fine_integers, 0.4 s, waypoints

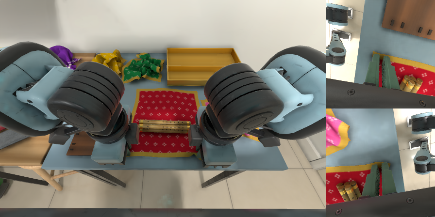R 358 -96 16, 0 1 -100, -100 0 0, 7. L 363 96 16, 1 0 -100, 100 0 1, 7. Base. Head 0 54. Camera 245 0 363, 58 0 -81, 0 -100 0
35836,-9623,1623,-22151,22212,88,674,36321,9596,1561,22145,22213,75,701,0,0,0,17,9498

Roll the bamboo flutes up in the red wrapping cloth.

36395,-9632,1678,-22200,22257,116,3502,36892,9607,1639,22089,22183,67,3192,5,-49,-3,12,9497
